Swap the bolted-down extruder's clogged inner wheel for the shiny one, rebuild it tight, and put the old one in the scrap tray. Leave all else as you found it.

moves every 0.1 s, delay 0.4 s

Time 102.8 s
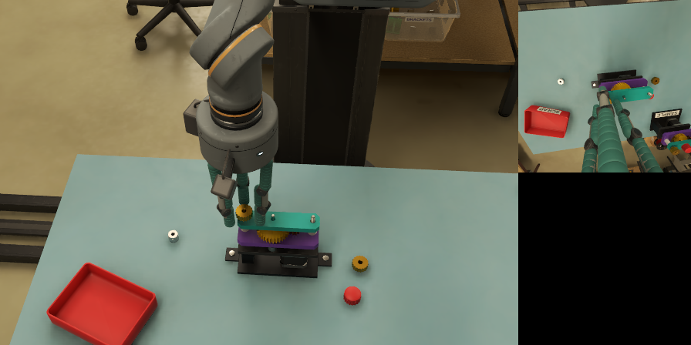C549 R489686389500600500585500553035e508581434

R500500500500475500500
R500500500500456500500
R500500501500447500500
R500500501500445500495
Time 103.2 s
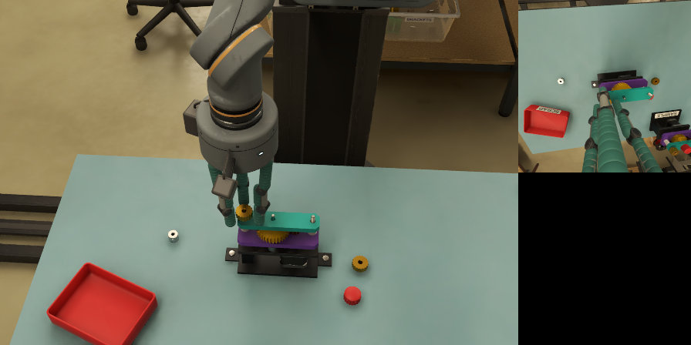C549 R489686389500600500583500556026e508581435

R500500501500446500500
R500500501500445500500
R500500500500445500500
R500500500500446499500
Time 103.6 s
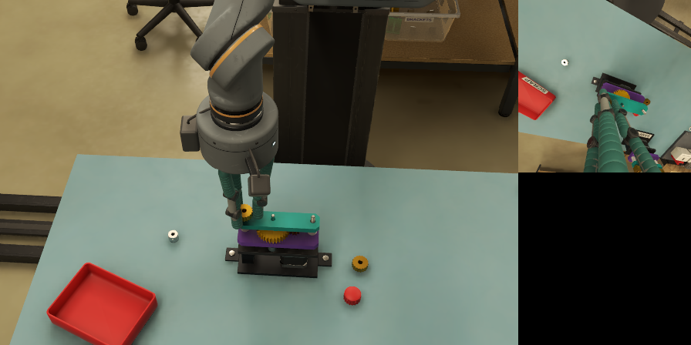C549 R489686389500600500533500594024e507580435

R500500500500447499500
R500500501500445500500
R500500501500445500500
R500500501501446500500
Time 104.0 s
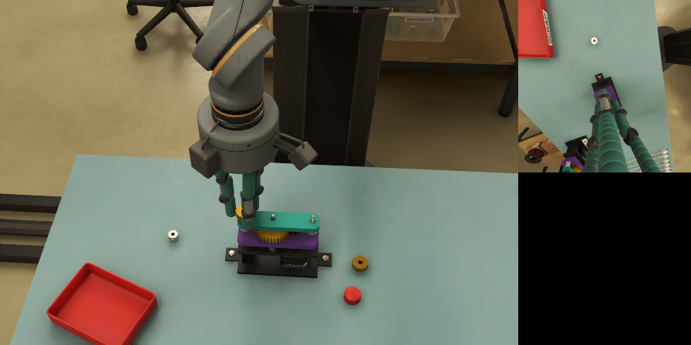C549 R489686389500600500453500588024e505579435

R500500500501445500500
R500500501500445499500
R500500501500446499500
R500500501500446500500
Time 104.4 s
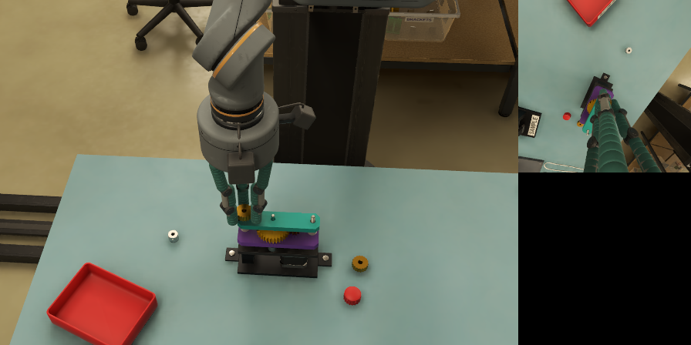C549 R489686389500600500404500527024e503579436

R500500501500446500500
R500499501501446500500
R500499501501446500500
R500498500500446500500
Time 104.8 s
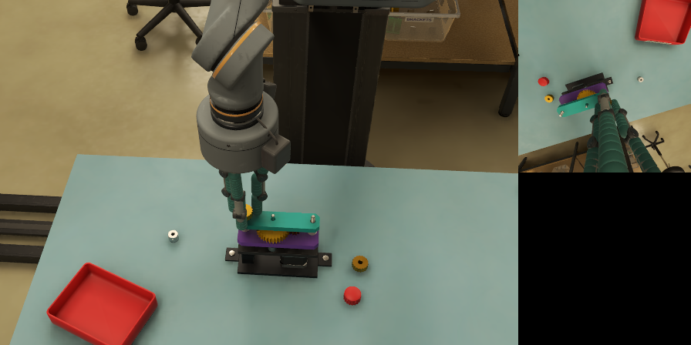C549 R489686389500600499415500447024e501579437

R500499500500445499500
R500499500500445499500
R500499500500445500500
R500498500500450500500
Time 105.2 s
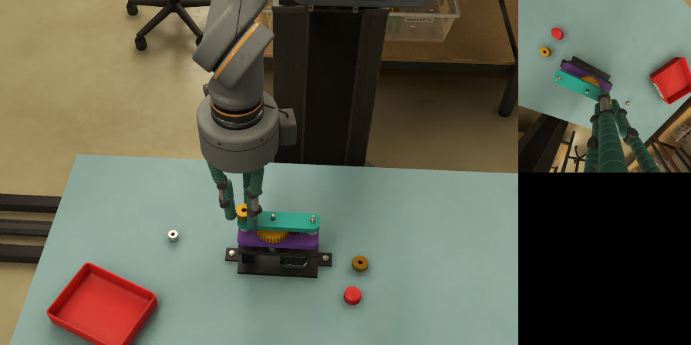C549 R489686389500600500480500402024e500580437

R500499500500469500500
R500500500500489500500
hold
hold
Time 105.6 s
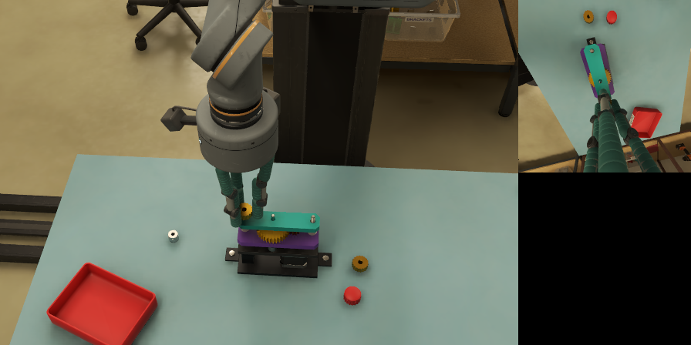C549 R489686389500600500558500418024e498581438

R500493500500508500500
R500485500500516500500
R500478500500519500500
R497477500500520500500
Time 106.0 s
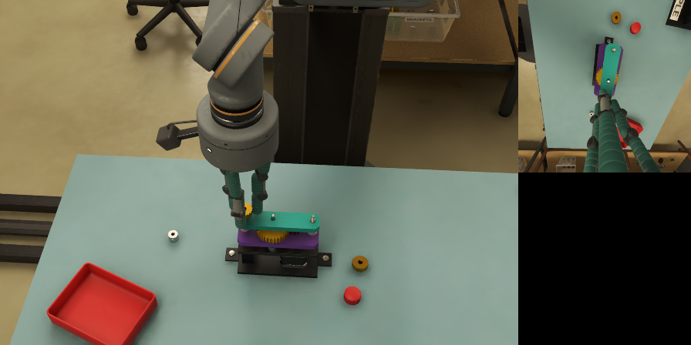C549 R489686389500600500572500430024e498581438

R488485499500520500500
R479498499500519500500
R469516498500519500500
R465532498500519500500
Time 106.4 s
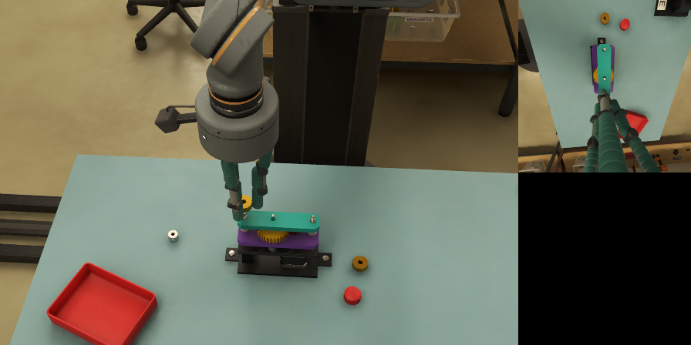C549 R489678389500600500554500416024e499577441

R469543498500519500500
R477548499499519501500
R487550499499519501500
R494548500499519501500
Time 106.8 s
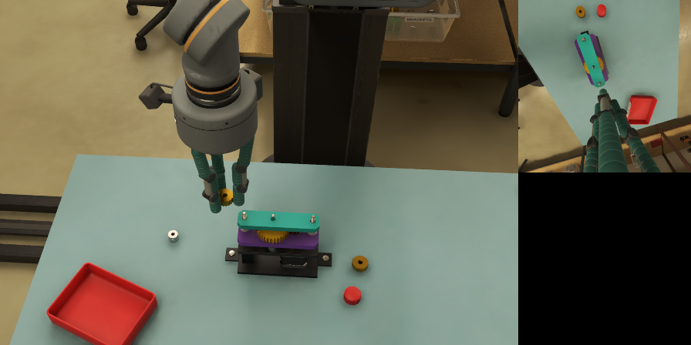C549 R478681389500600500527500404024e492582438

R498539499499519501500
R500529500500519500500
R501517500500519500500
R501509500499518500500
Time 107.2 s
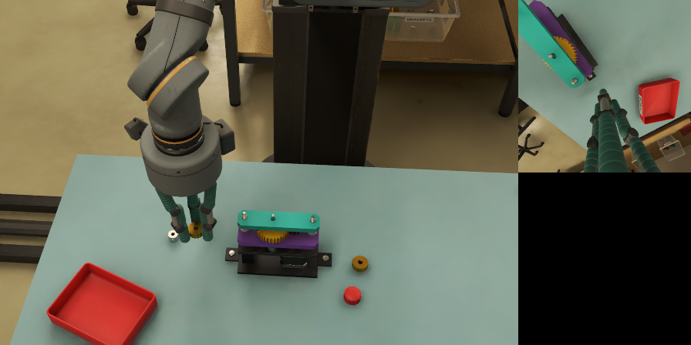C549 R470701389501600501498501400024e486594431

R501504500499511500500
hold
R500501500501500500500
hold
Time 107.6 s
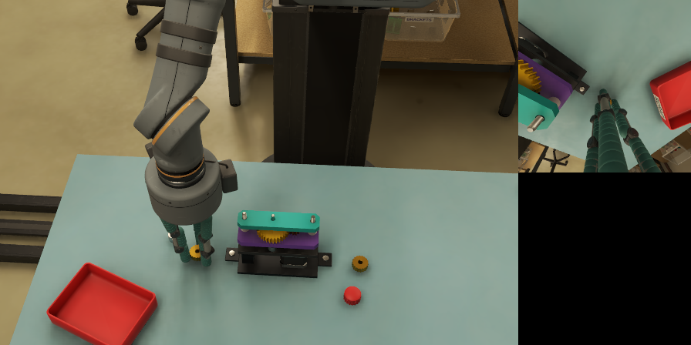C549 R469713389500600500469500405024e485599428

hold
R500501501500500500510
hold
R500501500
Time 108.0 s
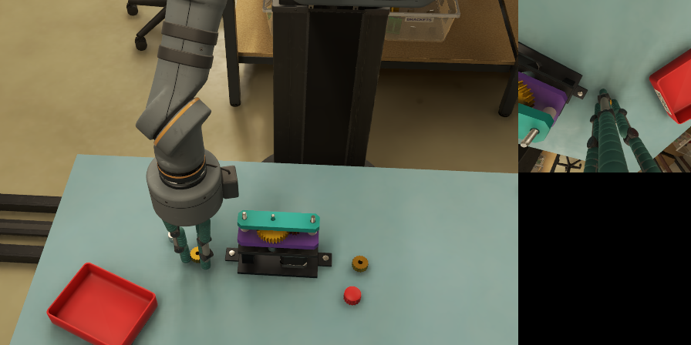C549 R469713388500600500463500407024e485599428

R500501500500499500500
R500500500
R500494500
R500486499
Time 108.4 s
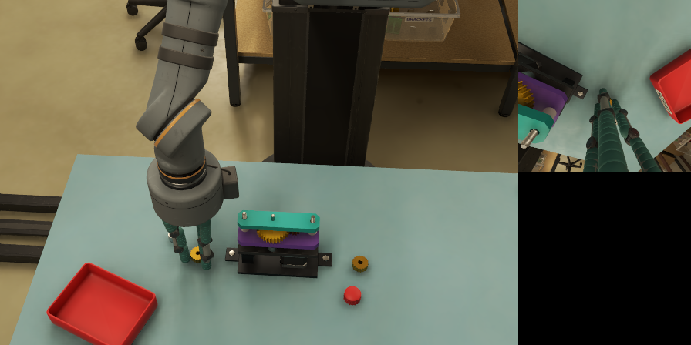C549 R469713389500600500463500407033e485599428

R500473500
R500462500500501500500
R500457500500508500500
R501456500500515500519
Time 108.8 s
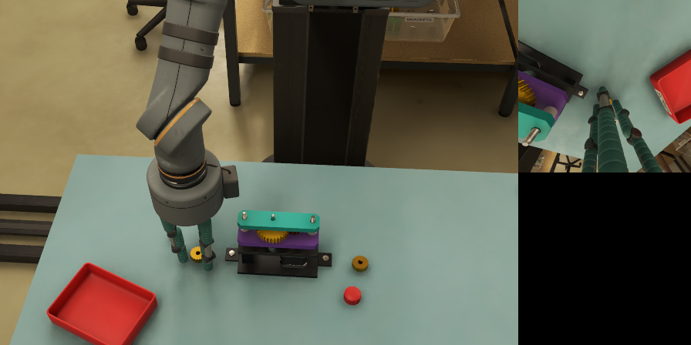C549 R469711389500600500464500407034e486597429

R507456500501519500500
R516457501501520500500
R530465501501519500500
R542475502501519500500
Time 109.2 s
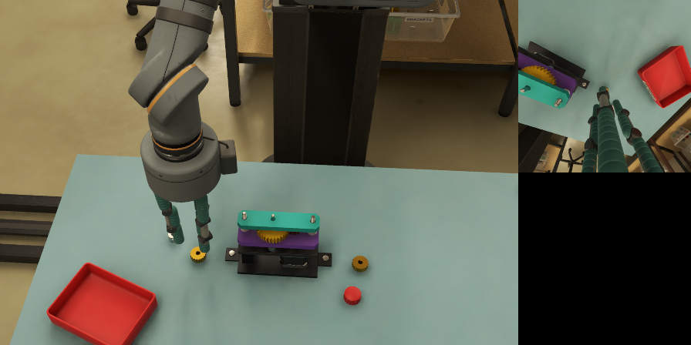C549 R469695389500600499456499410034e488587435

R549489503500519500500
R549499503500519500500
R541507503501519500500
R532512502501518500500
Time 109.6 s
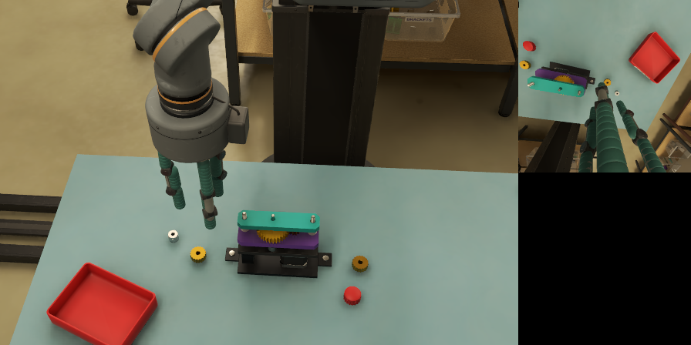C549 R479678389500600500432500426053e498578440

R518513501500513499500
R507509500500507499500
R501504500
R500501500
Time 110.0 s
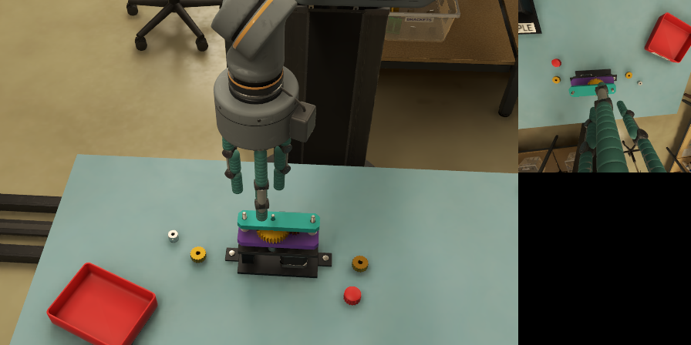C549 R498678390499600500414499449053e509575439

hold
R500500500
hold
hold
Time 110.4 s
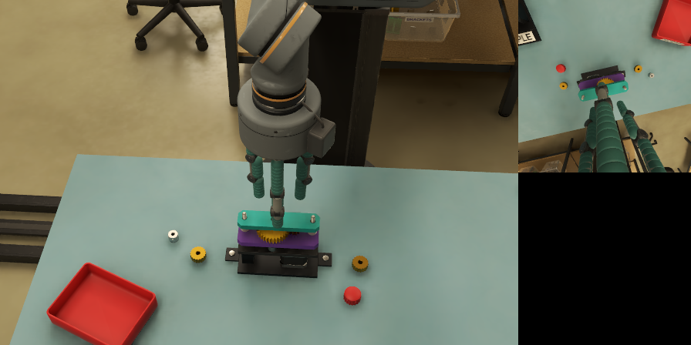C549 R501681390500600500410500457053e510575438

R500506500
R500513500
R500516500500501500500
R500515500
R500511500
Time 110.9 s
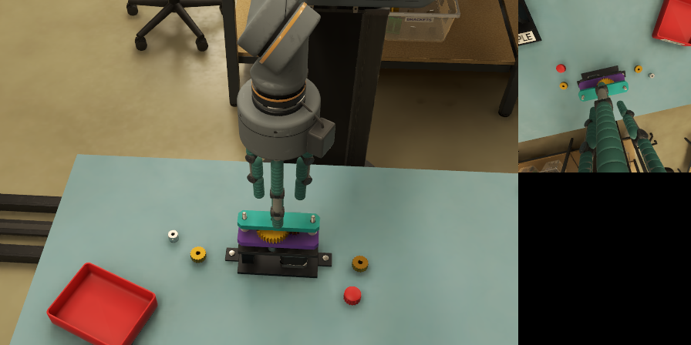C549 R501682390500600500410500457053e510576438

R500506500
hold
R500501500500500500484
hold
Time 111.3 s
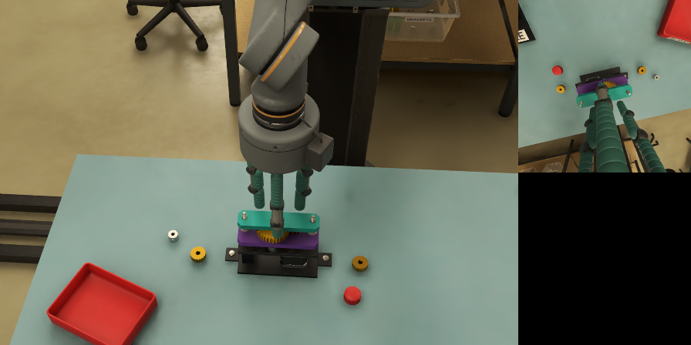C549 R501688390500600500409500457053e509578436

hold
R500500500
hold
hold
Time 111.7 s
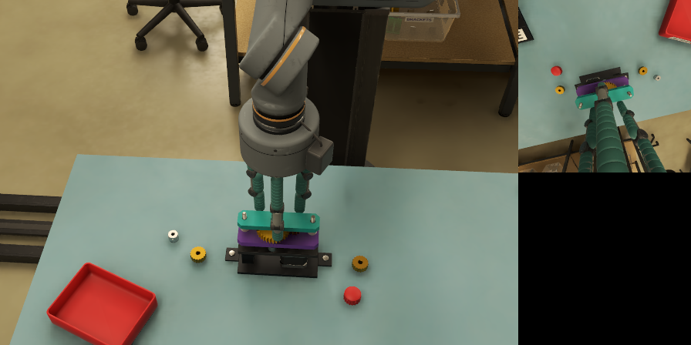C549 R501689390500600500410500457048e509579435

R500500500500500500493
R500500500500500500504
hold
hold
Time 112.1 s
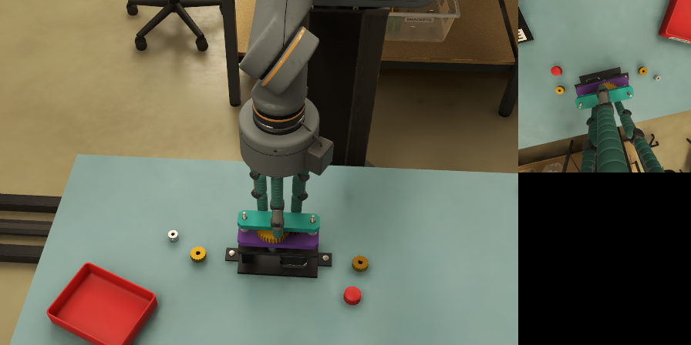C549 R501689390500600500410500457041e509579435

R500494500
R500486500
R500478500
R501473501
R504471502
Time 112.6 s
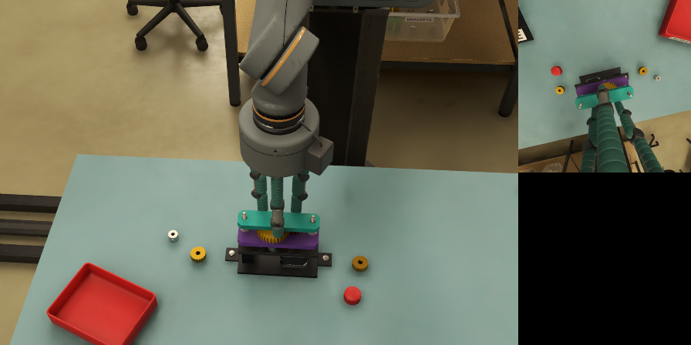C549 R501689390500600500410500457041e509579435

R508473503
R519481507
R532493512
R541507516
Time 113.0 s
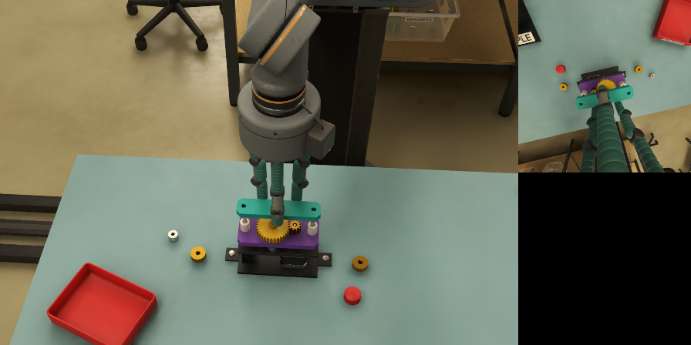C549 R502679390500600500409500457041e511574440

R543520517
R542530517
R537535515
R531541512
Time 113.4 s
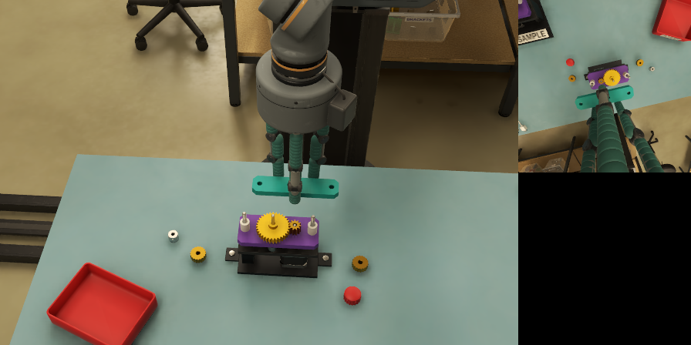C549 R512673394500600499410500457041e518569445

R525545510
R516547507
R508544503
R502537501
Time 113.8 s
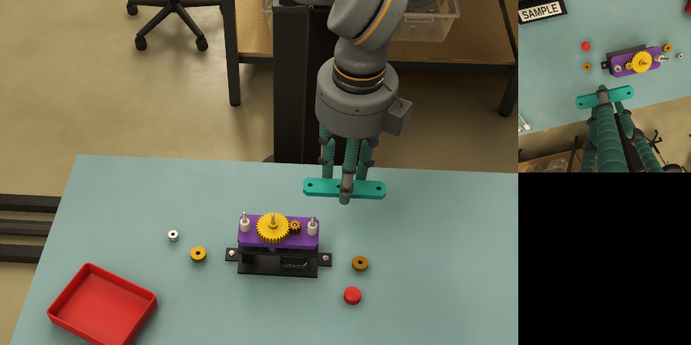C549 R529687401500600500409500458041e528572440

R500526500
R499516500
R500508500
R500503500
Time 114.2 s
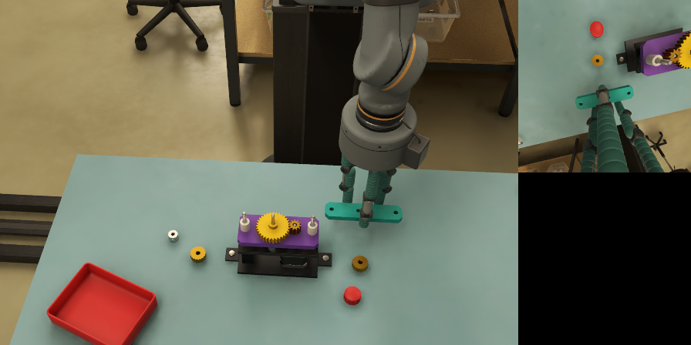C549 R535706403500600501409500458041e532582429

hold
hold
R500501500500500500512
hold
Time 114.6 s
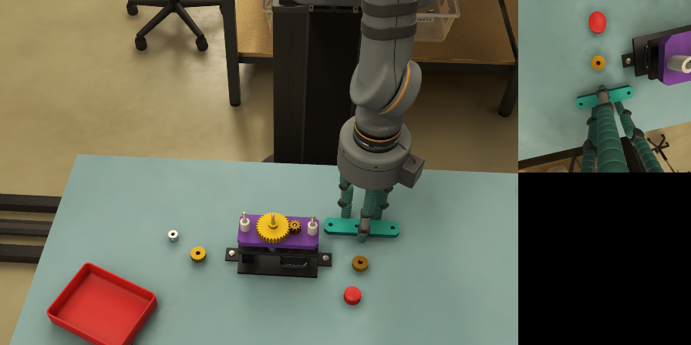C549 R535713403500600500409500457041e532585427

hold
hold
hold
hold
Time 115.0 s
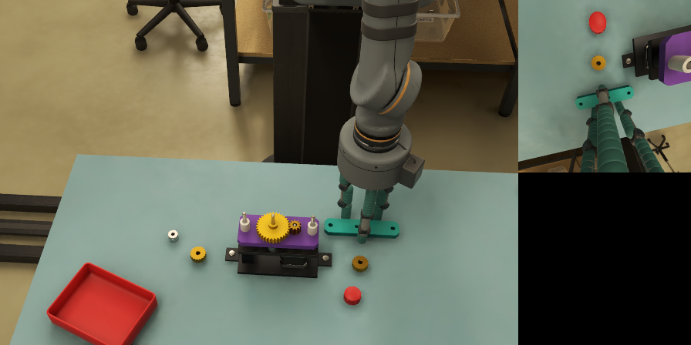C549 R535713403500600500410500457048e532585427

R500497500
R500490500
R499480500
R499468500500499500500
R496458499500498500503
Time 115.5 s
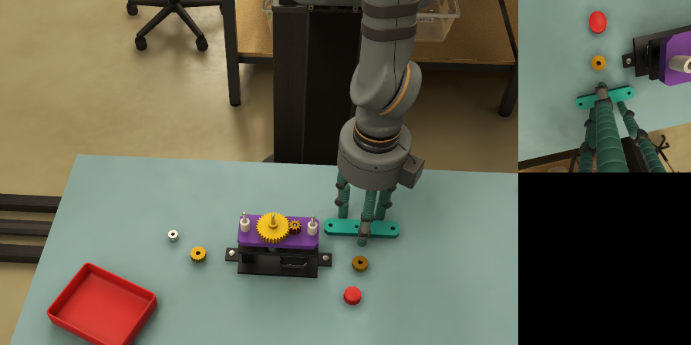C549 R535712403500600500410500457053e532585427

R492452497
R483453493501498500500
R473457488
R465466484501499500500
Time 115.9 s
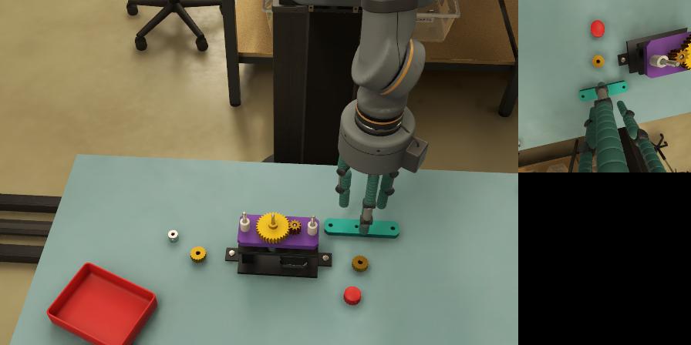C549 R535702403500600499410500457053e532579432

R458475481500499500500
R454486481500498500500
R452496481
R458504482500499500500
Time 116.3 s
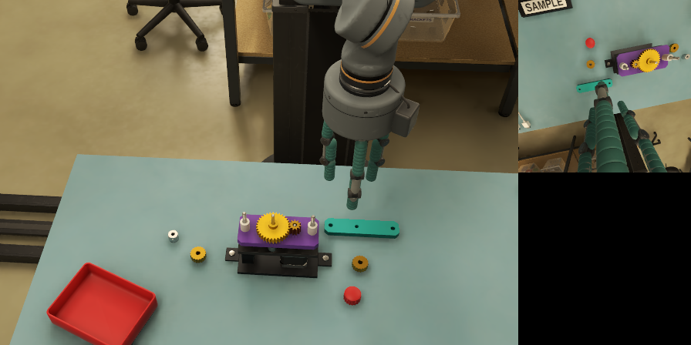C549 R524681398500600500411500454056e523570444

R468510486500499501500
R480511492500498501500
R492508496
R498504498
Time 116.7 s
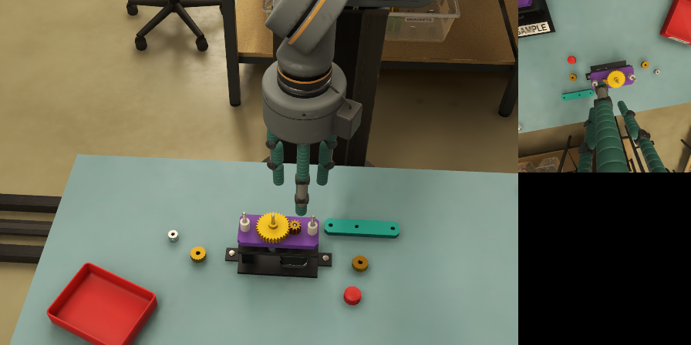C549 R505678391501600500412501452056e512574440

R500502500
hold
R500500500
hold
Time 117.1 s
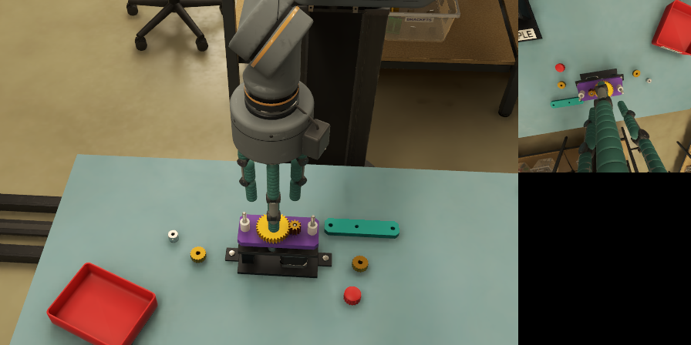C549 R499681388500600500413500451056e509577437

hold
R500509500
R500518500
R500524500
R500524500
R500517500499501500500
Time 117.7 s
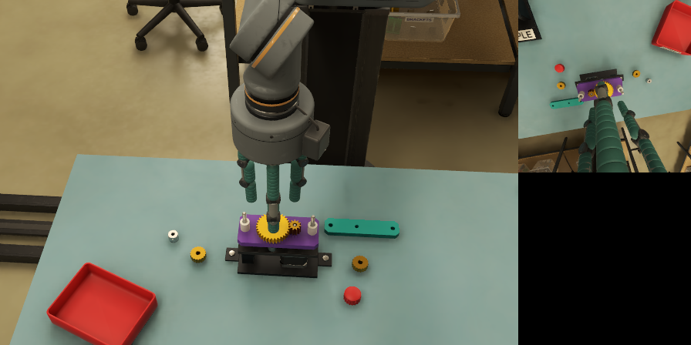C549 R499681389500600500413500451056e509577437

R500509500
R500504500
R500502500500500500485
R500501500
